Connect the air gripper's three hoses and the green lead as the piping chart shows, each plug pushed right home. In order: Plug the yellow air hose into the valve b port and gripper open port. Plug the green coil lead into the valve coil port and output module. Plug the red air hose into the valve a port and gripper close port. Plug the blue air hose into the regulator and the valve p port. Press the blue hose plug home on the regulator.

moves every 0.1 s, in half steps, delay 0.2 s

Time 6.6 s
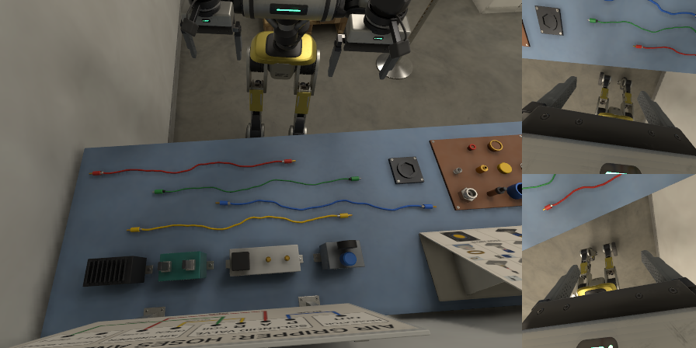C567 R469621386500600500400500508110e419578436 L555612361501600500400501508110e602572413

hold
B504500500
B514500500
B527500500
B539500499
B549500499
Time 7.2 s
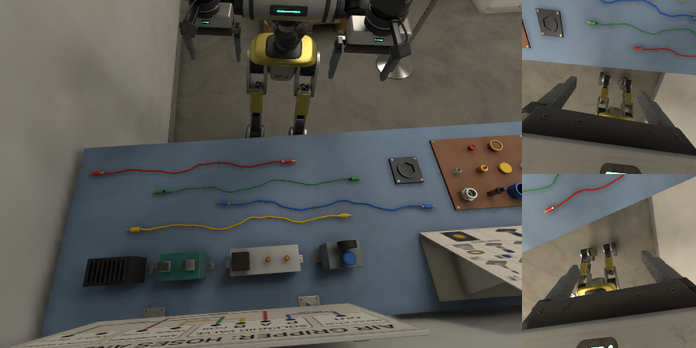C567 R469621381500600500400500508110e418578431 L555612355500600500400500508110e602572407

B557500499
B561500500
B561500500
B559500499
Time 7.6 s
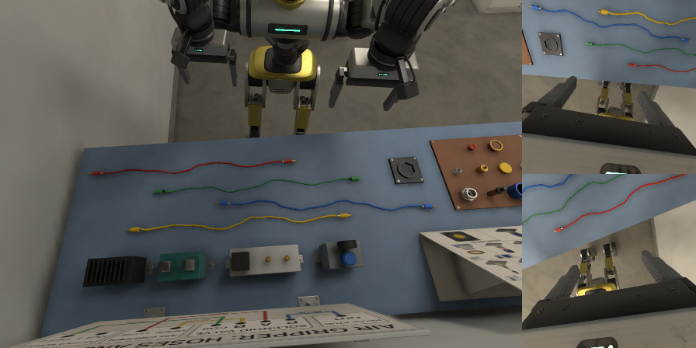C567 R467621353500600500400500508110e416578407 L553612327500600500400500508110e600572383

B553500499
B545500499
B534500500
B521500500
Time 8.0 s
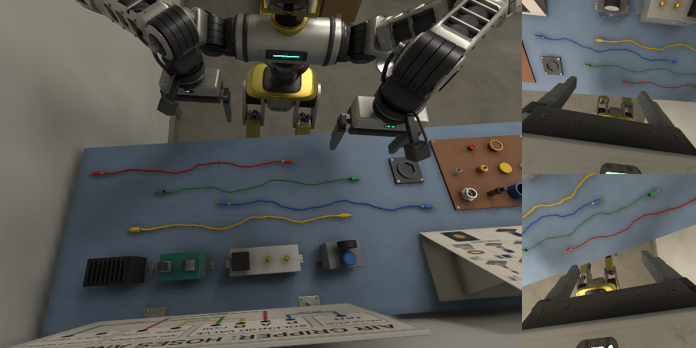C567 R465621333500600500400500508110e414578384 L551612307501600500400501508110e598572359

B508500500
hold
hold
hold
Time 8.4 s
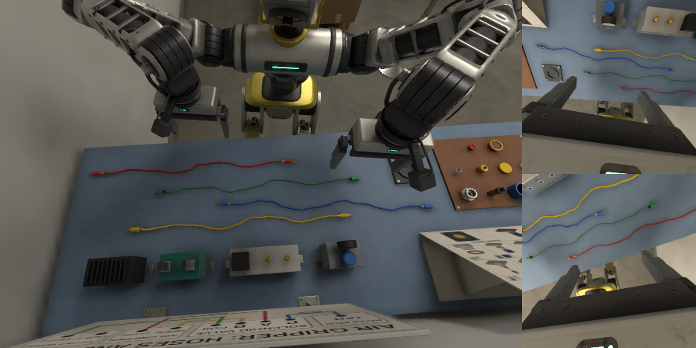C567 R464621328500600500400500508110e414578378 L550612302501600500400501508110e597572354

hold
hold
hold
R479516488499512502460 L505522498498484499460
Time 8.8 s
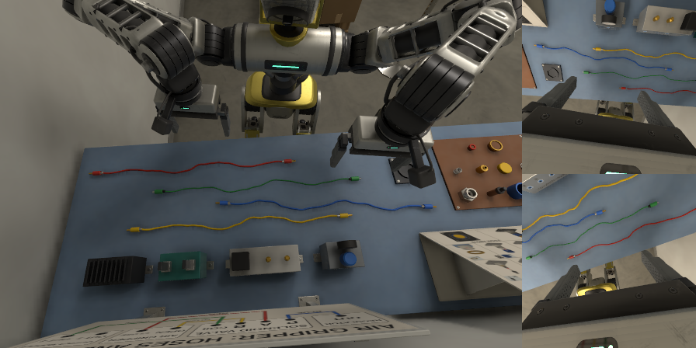C567 R464621328500600500400500508110e414578378 L550612302501600500400501508110e597572354

R459534474497524503460 L510546497497468497460
R448544467497530503460e474530494 L512554496497462497460e522516493
R446544467496530505460e473534492 L512552496495462496460e521518491
R446544467496532505469 L512554496495464496475e520520488
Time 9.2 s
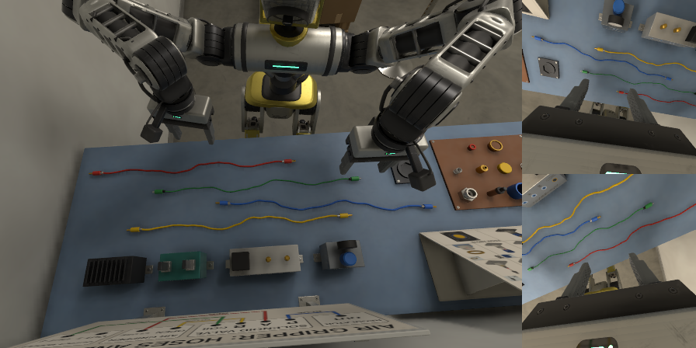C567 R457627323498600498403499523059e411582378 L552620301503600499401502489052e600574354

R446546467496532505500 L512554496497464497500e517518489
R446546469496532505500 L512552496497462497500e514516490
R445544466494532504500e479536492 L512554496495462496500e514522486
R445544466494532504500e480538490 L512554496495462496500e515524484
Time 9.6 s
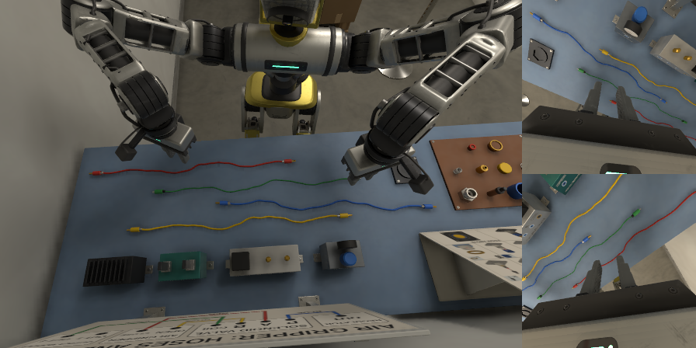C567 R445637316494600497411496546028e407587377 L555632300506600497408505462027e604578351

R445544466496530505500e483534489 L512552496497464497500e515526482
R446544467496530505500e485534488 L511552498497464497500e510522485
R446546469496532505500 L511554498495462496500e508522486
R446544469496532505500 L511552498495462496500e508526484
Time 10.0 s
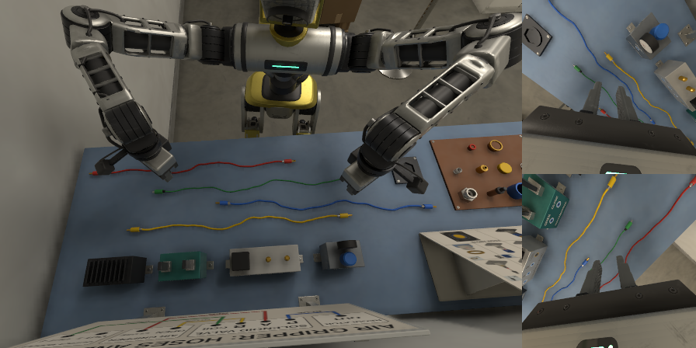C567 R433647309490599495425496566028e403596374 L557644300510599496422505437027e607583348

R446544467494532504500e492530486 L511552498497464497500
R446544467494532504500e491536484 L512552496497464497500
R444544468496532505500 L512552496495462496500e505528482
R446544469496530505500e499528480 L511554498495462496500e507532481
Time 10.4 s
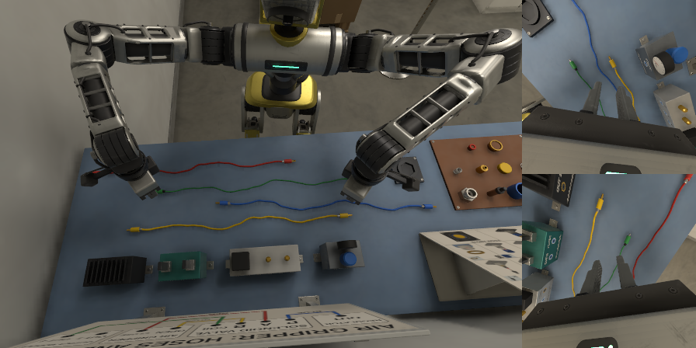C567 R421657301486599495443496582028e401602371 L560655299514599496443505418027e608587345

R446544467496530505500e499530480 L513554499497462497500e505532481
R444544468494532504500e504524478 L512552496497464497500e505532481
R446546467494532504500e509518476 L510552495495464496500e500528483
R451548466496530505500 L511552494495462496500e496526483
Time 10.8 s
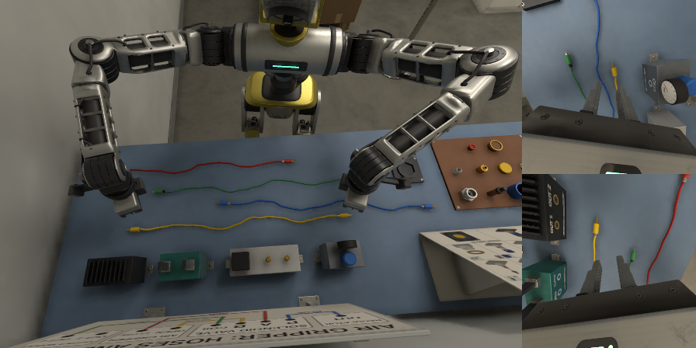C567 R409666294482598496465497594028e402607366 L563667298518598498469504405027e609595340

R455548466496530505500 L510552491495462496500e497536480
R469550464494530504500 L507550481495464496500
R485550466495526502500 L504546478497468497500
R496534477497514501500 L502528484498480499500
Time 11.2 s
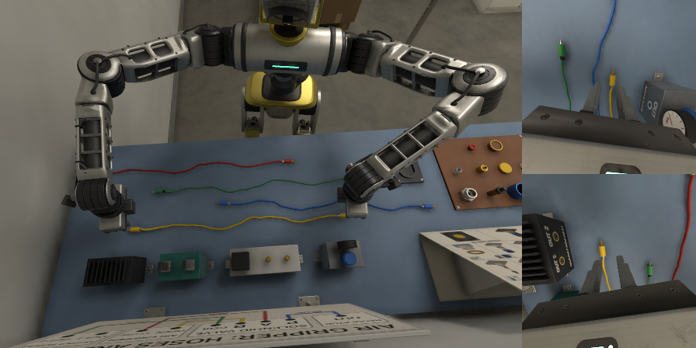C567 R399677287478598498488499599028e406612359 L565678296522598500497501400027e608601336

R500514489 L501512492
hold
hold
hold
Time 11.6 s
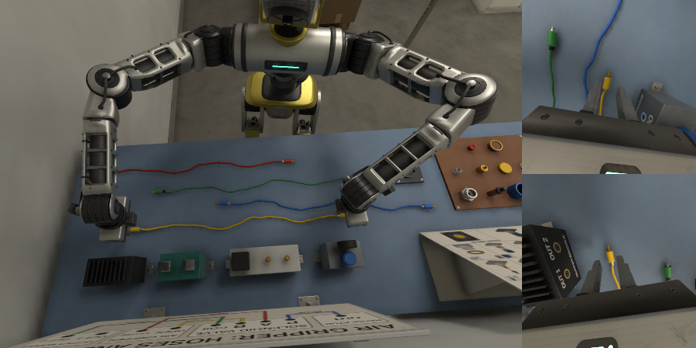C567 R399682284478597499494500600028e408615355 L565682294522598501506500400027e606603334

R500514500 L499514502
R499528502 L499528502
R499538502 L499538502e501524492
R500540500 L499540502e505534491
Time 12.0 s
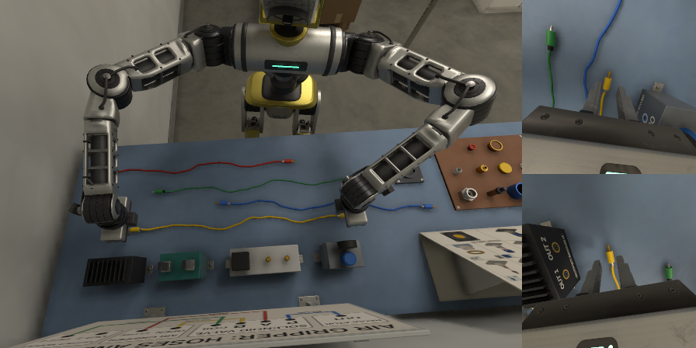C567 R399685284478597498494500600028e408616355 L565685294522598501506500400027e606605334

R500538500 L501538503e502534490
R500534500 L500532500
R500526500 L500524500
R500516500e498514499 L500516500
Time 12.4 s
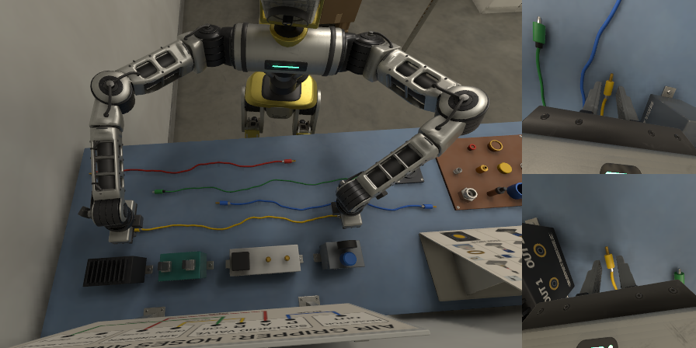C567 R399694284478597499494500600028e408620354 L565694294522598501506500400027e607611332

Re497510503 L500508500
L500502500501500498500
hold
R501500498500500500472 L500502500500500500472
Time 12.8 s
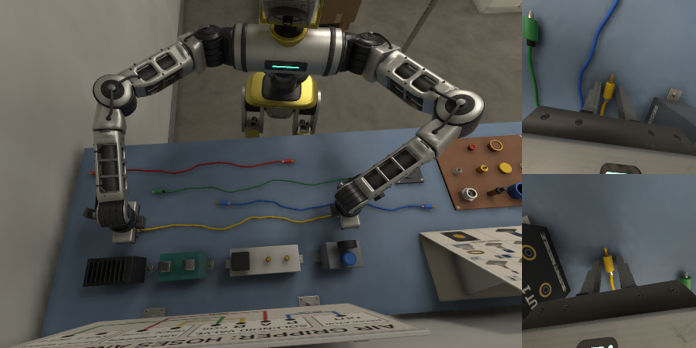C567 R399695284478597498494500600028e408622354 L565695294523597501506500400027e606612331

hold
hold
hold
hold
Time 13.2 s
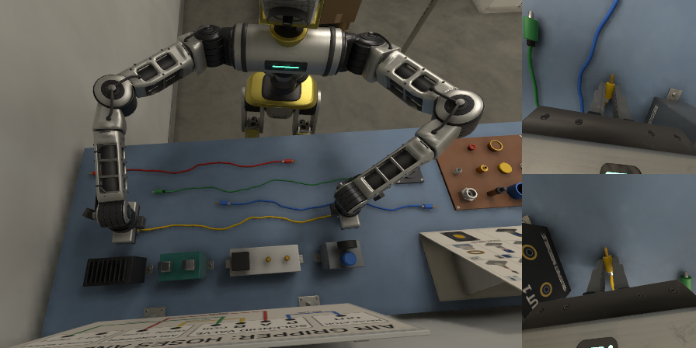C567 R399695284478597498494500600013e408622354 L565695294523597501506500400013e606612331

hold
R499470504500498500500 L499470504500502500500
R500438506500494500500 L500436506500508500500
R501418509500482500500 L499412508497520501500
R501416509502470501500 L496404509497530503500
R503414508502464501500 L488400508497536503500e513454527
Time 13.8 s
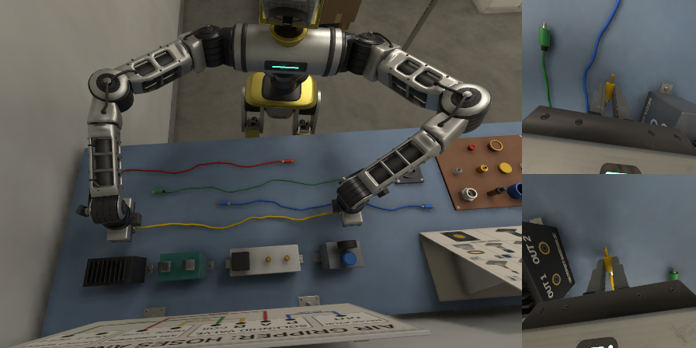C567 R399682285478597496484500599013e406617357 L564681295522598498495499400013e609607335

R510416508500462500500 L474404507497536501500e499454519
R525422512500464500500 L448418508497536501500e479462505
R542430514500464500500 L426434508497536501500e462468494
R556442515502464501500 L412452507497536501500e448476484
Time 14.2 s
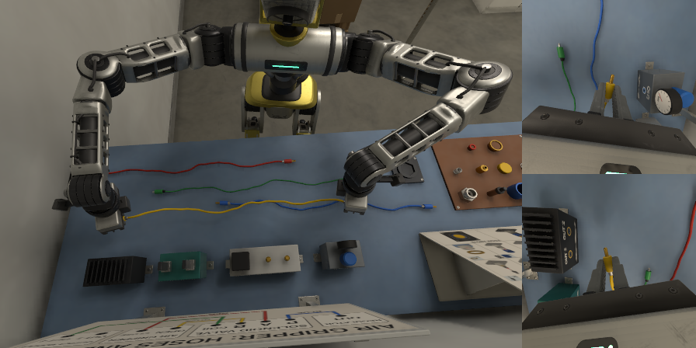C567 R403664287479597490457500590013e403610363 L556662297518598490468496405013e609598339

R568452518502464501500 L401466507499536504500e441480482
R575460518501464498500 L397474506499536504500
R578466519501464498500 L399472506497538503500
R581472518501464498500e506482500 L399474506497538503500
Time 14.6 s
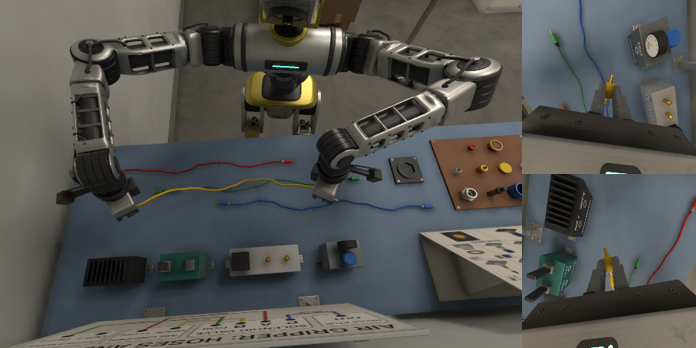C567 R416654291482597485437500577013e402606367 L537655299514598485446494416013e596593335

R583480517502464501500e510482495 L398476504496536505500
R584496511500464500500e512488490 L397486501496536505500
R581514507501464498500 L397498499497536503500
R569540499501464498500 L402522493497536503500
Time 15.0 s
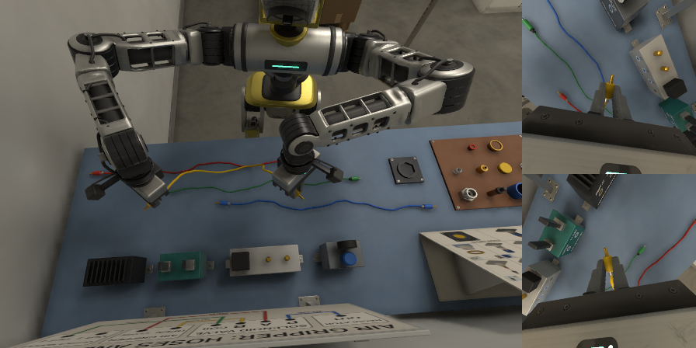C567 R434650294486597481418499557013e404603366 L515650299507598479425491434013e580592332

R553562490500464500500 L413546486497536503500
R537574482500464500500 L435572479497536503500
R525580480501464498500 L458588475496536505500
R519580473501464498500e509528478 L474596468496538505500e488552480
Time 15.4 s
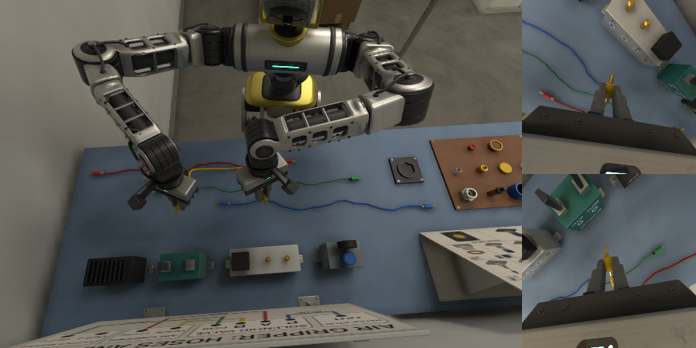C567 R446662293492597479405499532013e406606361 L496659297499597477410489457013e566599328

R517576466500466500500 L481594461497536503500
R515566456500466500500 L487578450497534503500
R511554449500468500500 L494562442497530503500
R507536449498478499500 L499542446497520501500
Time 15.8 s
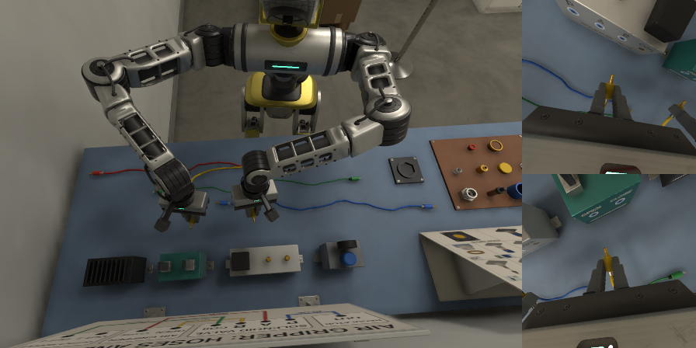C567 R450680284499598478400500503013e409613355 L491680287489597476402486487013e564611324

R502524460498488499500 L503526458497510501500
R500512477 L503512475
L502504490
R501498498 L501502498500500500500
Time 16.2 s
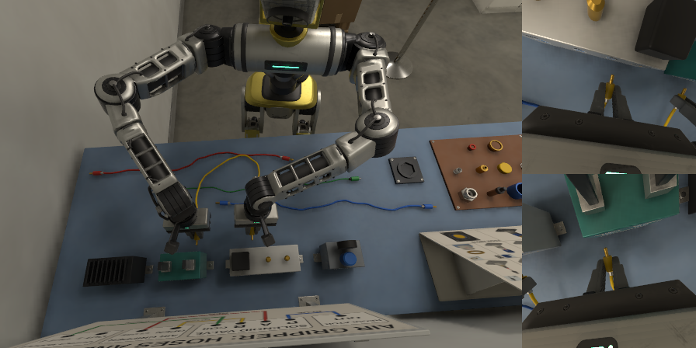C567 R451685276501597478400500494013e413618350 L491685279487596476401485494013e562618323

hold
L500500500
hold
hold
R494498493 L506500496502500501500
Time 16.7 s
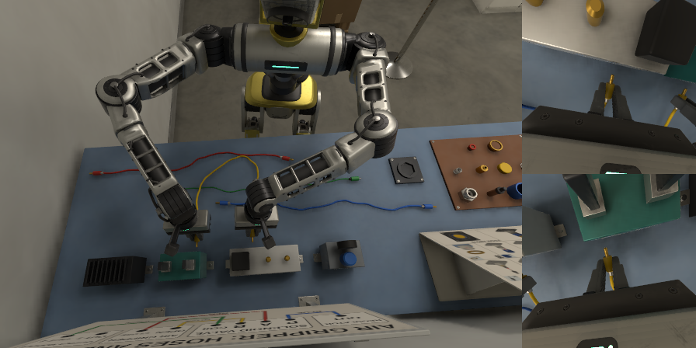C567 R451685276501597477400500495013e414618349 L491685279487596476401485494013e562618323

R487498489500498500500 L511500489504502501500
R488498487 L512502485
R492498486 L508500484503500499500
R499500487 L504500484
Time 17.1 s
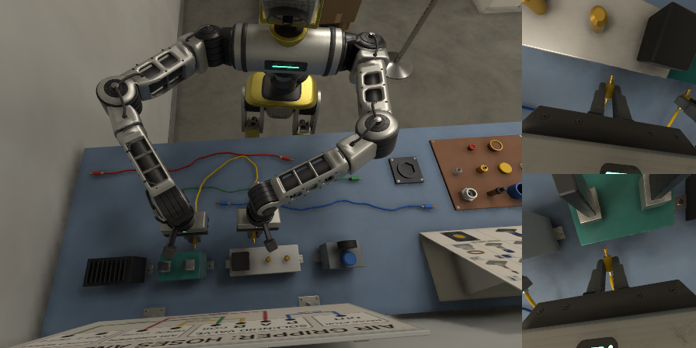C567 R449685274501597477400500494013e414618349 L493685277486597478401484495013e563619323

R499500487 L501500485
R500500483497500501500 L502500484497500501500
R502500479 L501500481
R501500475 L501500475496500500500
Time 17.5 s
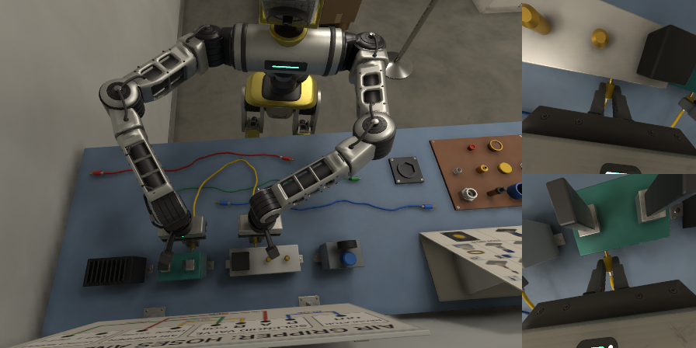C567 R449685271501597478400500493013e416619347 L494685274486597478401485494013e562620323

R503500471496500500500e514498490 L501500470
R503500471494500500500e514494490 L501500470
R502500467e511502494 L501500468494498500500
Re508500495 L501500468
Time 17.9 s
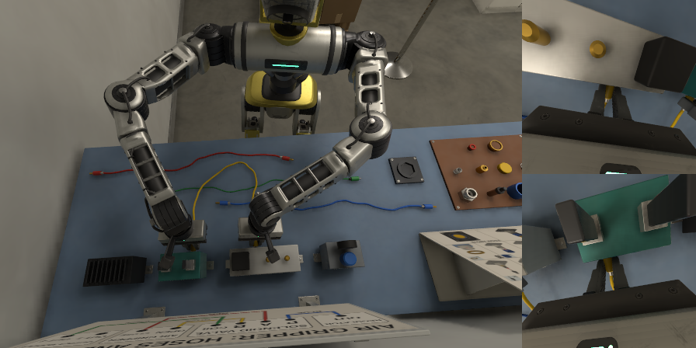C567 R449685269501597477400499494013e419619345 L494685272487597479401485495013e560621323

L500500478496500500500
R501498485496500499500 L501500487497500503500
R500498496498500499500 L499500497499500502500
R499498502498500499500 L499500504
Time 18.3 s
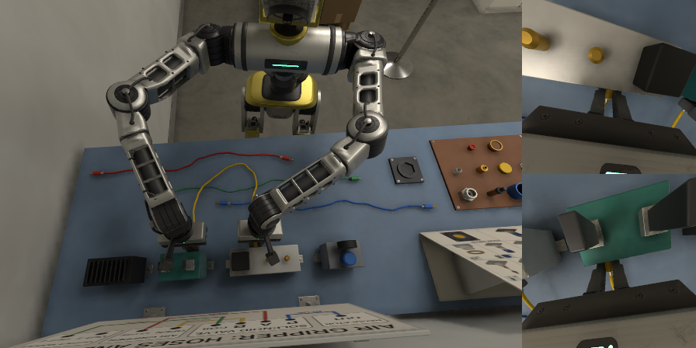C567 R449685268501598478400499494013e420619345 L494685271487597478401485494013e560622323

R500498506500500500500 L499500508502500501500
R500498506
R500498504 L500500506
R500498500500500500500 L499500502500500500500
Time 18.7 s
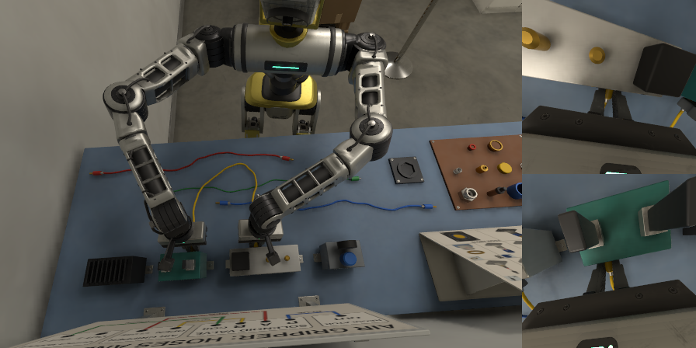C567 R449685268501598478400499494013e418618345 L494685271486597479401485494013e561621323

R501498498 L501500498
R501498498
hold
R501498498498500499500
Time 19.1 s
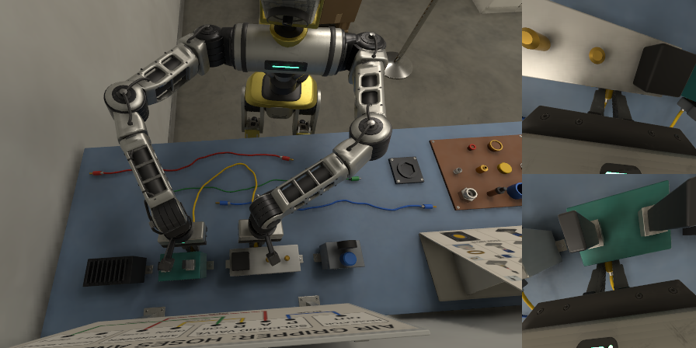C567 R449685268501598478400499494013e419619345 L494685271487597479401485494013e560621323

hold
hold
R501498498500500500515 L500500500500500500515
hold
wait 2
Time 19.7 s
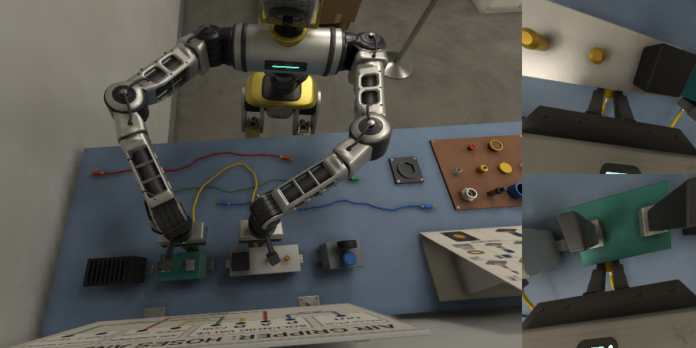C567 R449684268501598478400500494028e419618345 L494685271486597479401485494028e560621323

R499498502 L499496502
R498474512500504500500 L505470510500496500500
R496450522500510500500 L515444523500490500500
R489450528497520501500 L536444535501478498500
R482466531497530501500 L554462542503468497500
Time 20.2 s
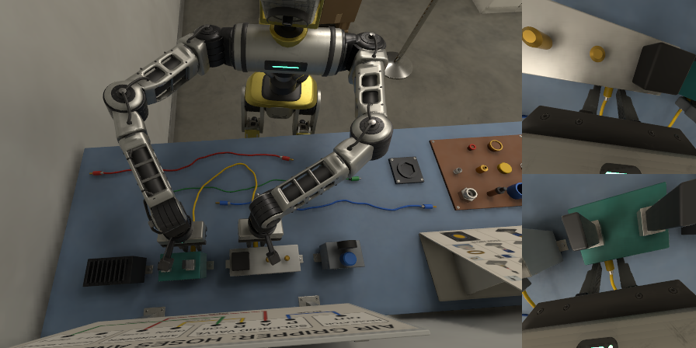C567 R449681270500597478400500496028e417616347 L494681273487597478401485492028e563617323

R474480535499536502500 L567484543505464498500
R470488538499538502500 L573496543503464497500
R468494539497538501500e476484529 L577502545504462495500e560472510
R468500539497536501500 L575502546506462496500e556470515
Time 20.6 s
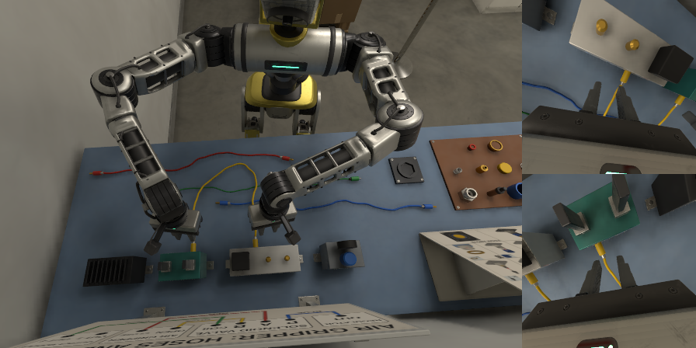C567 R444674277494597477402499519028e411612353 L507674282493597477406487469028e577609324

R466500538499536502500 L575502546505462498500
R466502538499536502500 L575504544503462497500
R468502539499536502500 L575502544504464495500
R468502539497536501500 L575502546504464495500
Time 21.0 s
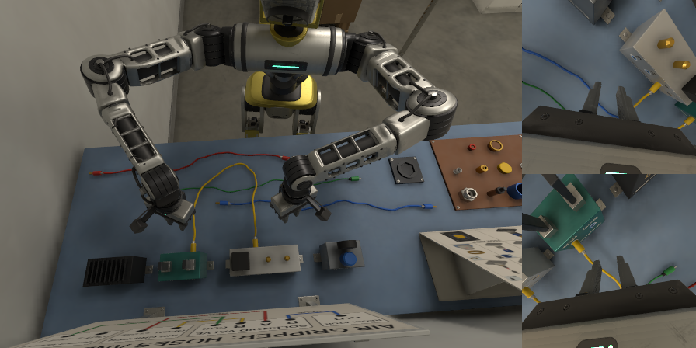C567 R436673287486596478413498549028e406610359 L525674293503598479420490441028e590603328

R468502539497536501500 L573502545503462497500
R467502541499536502500 L573502543503462497500
R465502540499538502500 L573502543504464495500
R466502538499538502500 L573502545504464495500
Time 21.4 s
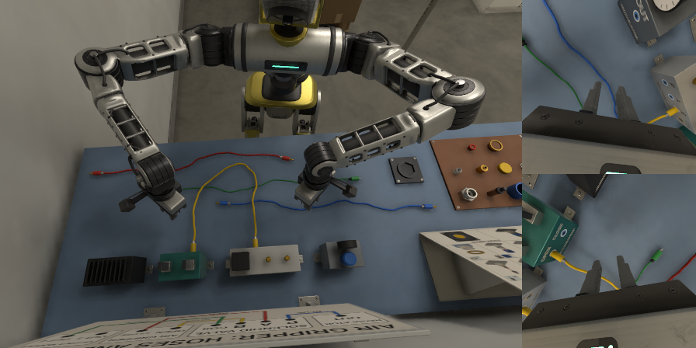C567 R430674294480596481427498568028e401611365 L539674301510598482437492423028e602601333

R468502539499536502500e486498527 L575502546503462497500e553494535
R467500541497536503500e485498528 L575502546505462498500e554496538
R469500542497536503500 L572502547505464498500e555502540
R467504541499536502500 L573502545503464497500
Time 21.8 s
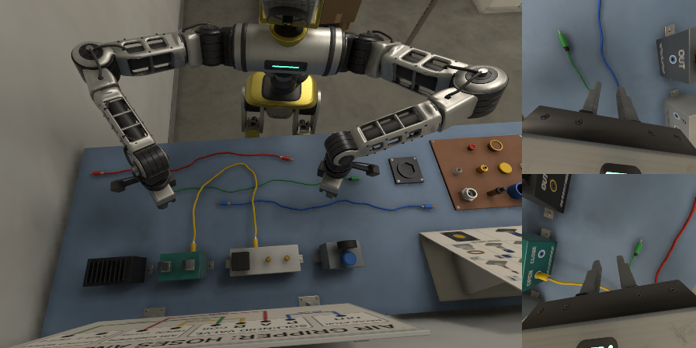C567 R421674304473595486452499588028e398611372 L558675312517598490465496407028e614600341

R468508539499536502500 L573504545504464495500
R471514536499536502500 L569508544504464495500
R479528528499536502500 L555526534503464497500
R489538517497532501500 L538542523503468497500e527538514
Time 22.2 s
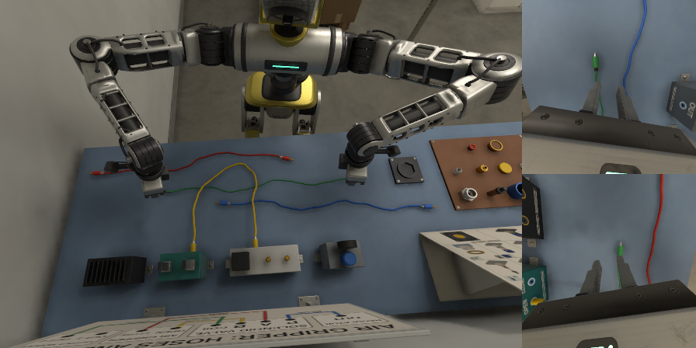C567 R415675312469595492475500597028e394613377 L572675321520598496488499401028e627604351

R495528507499520502500 L518534513501482496500e513532501
R497512501500506500500 L505514504501494498500
R500502500
R500502500 L500500500
